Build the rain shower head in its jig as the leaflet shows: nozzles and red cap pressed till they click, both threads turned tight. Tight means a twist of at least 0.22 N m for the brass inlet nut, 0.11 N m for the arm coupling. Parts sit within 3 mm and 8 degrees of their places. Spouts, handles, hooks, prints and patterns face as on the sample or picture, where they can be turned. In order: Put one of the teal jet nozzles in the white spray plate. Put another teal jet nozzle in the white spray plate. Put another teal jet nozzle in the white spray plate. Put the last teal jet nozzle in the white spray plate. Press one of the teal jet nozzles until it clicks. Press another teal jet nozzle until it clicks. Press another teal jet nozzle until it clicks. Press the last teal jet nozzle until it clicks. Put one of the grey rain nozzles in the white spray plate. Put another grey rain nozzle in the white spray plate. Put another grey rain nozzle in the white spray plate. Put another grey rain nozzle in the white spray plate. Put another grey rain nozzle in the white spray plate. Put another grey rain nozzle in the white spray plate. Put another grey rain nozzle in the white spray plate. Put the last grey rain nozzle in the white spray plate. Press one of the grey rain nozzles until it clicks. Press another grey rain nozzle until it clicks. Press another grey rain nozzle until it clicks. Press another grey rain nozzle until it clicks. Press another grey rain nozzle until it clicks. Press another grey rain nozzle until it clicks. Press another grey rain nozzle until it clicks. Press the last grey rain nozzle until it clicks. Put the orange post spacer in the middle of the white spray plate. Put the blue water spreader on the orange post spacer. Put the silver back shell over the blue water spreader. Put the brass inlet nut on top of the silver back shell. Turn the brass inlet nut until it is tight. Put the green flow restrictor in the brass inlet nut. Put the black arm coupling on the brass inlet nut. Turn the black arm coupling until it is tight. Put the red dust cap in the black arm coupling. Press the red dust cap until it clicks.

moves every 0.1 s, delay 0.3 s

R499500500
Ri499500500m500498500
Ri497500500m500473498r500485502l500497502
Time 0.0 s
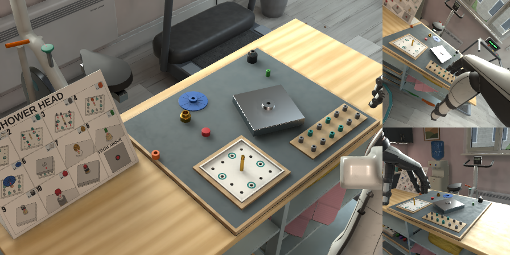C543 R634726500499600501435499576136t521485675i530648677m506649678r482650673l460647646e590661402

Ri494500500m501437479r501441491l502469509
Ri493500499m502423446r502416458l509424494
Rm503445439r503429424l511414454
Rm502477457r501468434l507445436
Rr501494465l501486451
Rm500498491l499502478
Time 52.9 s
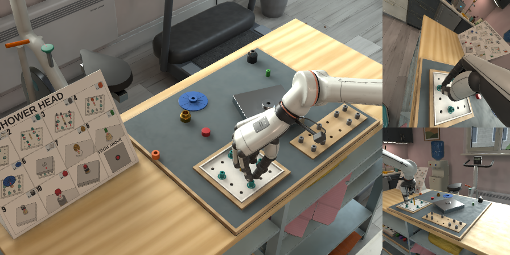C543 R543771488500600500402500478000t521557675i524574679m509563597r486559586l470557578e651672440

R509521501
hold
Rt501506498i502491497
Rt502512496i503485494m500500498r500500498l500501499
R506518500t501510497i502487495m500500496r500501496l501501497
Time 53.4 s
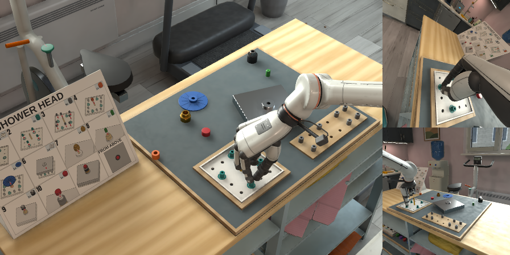C543 R544772488498600500402498479000t521557675i524576679m509563597r486559586l470557578e651672440

R502508500t500500501i500495498m500500496
R498496499t500498500i500496499m500501497r499501497l500501498
R497490500t500499500m501500500r499500500l500500501
R499487500i501497499m500500502r500500502
R501492500m500499503r500499503l501499502
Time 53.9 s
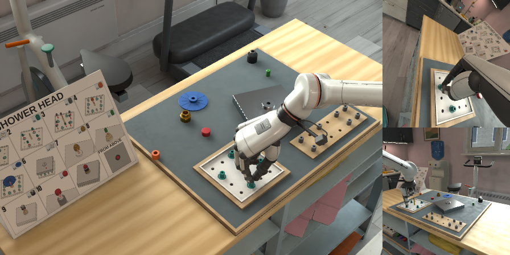C543 R544772488499600500402499478000t521558675i524575678m509563593r486560582l470558575e651672440

Rm500500503l501499502
R500499500r500500502
Rr500500501
R501499501m500500501
R506497506500501500500t500498500i499501500m500499503r500499502l501499502
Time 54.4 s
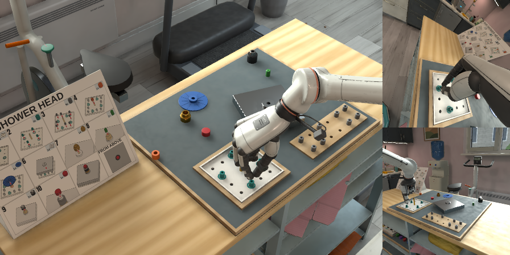C543 R543768488500600500402500478000t521557675i524575678m509563595r486559585l470557577e651672440

R512495512500503500500t500491501i498509501m499499506r500500503l500500504
R520494520500504501500t500488501i498513500m499500508r499501505l500500504
R526495527500505500500r499501505l500500504
R531496532500506499500r500500503
R534498535500507499500r500499502
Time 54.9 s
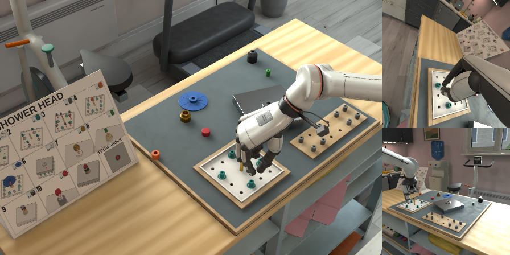C543 R547767492500600500402500481000t521552676i523580679m509562601r486559588l469557580e652672439

R536499537500507500500l501499501
R536500537500507499500r500499501l501499501
R536502537501507499500t501501500m500499500r500499501
R536504536501507499500r500499501
R531506531500506498500t500501500
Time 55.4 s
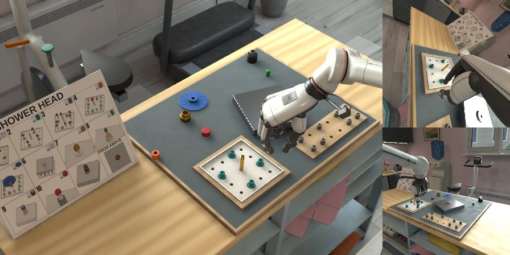C543 R563765510499600499400499493009t521545676i522587678m508563605r486558592l470556584e652673436

R526507527500505498500
R518508520501503499500
R513509513501502499500
R507511506
R502512501
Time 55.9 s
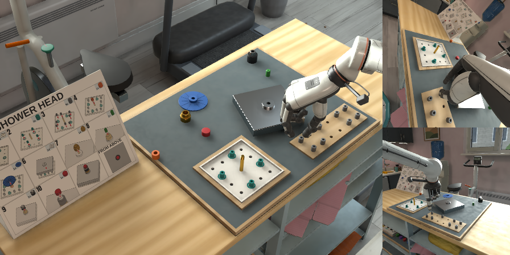C543 R580768528499600499400499504008t521546676i522587678m509562605r486557593l470555584e649672440

R500511499
R500508500
R500504500
hold
hold
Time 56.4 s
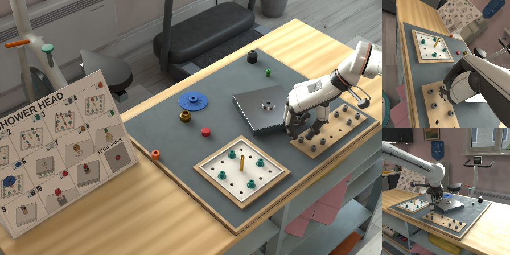C543 R582774530500600500400500505008t521546676i522587678m509562605r486557593l470555584e648672443

R501500499500501500500t500501500i500499500
Rt500503501i500497501
hold
Rt500504500i501496500
Rt500506500i501493500
hold
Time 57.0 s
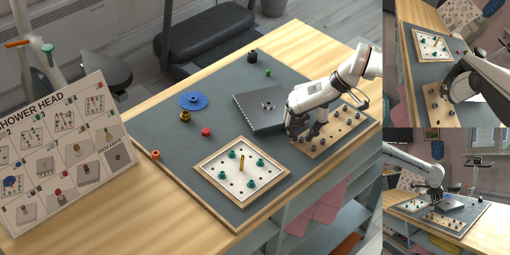C543 R582775530500600500400500506006t521547676i522586679m509562605r486557593l470555584e648672443

Rt500501499i500498499
Rt501505498i501494497m500500498r500500499l500500499
Rt501510497i501490496m500500495r500500496l501500496
Rt501511496i501489496l501501496
Rt501511497m500500495r500500496l502501496
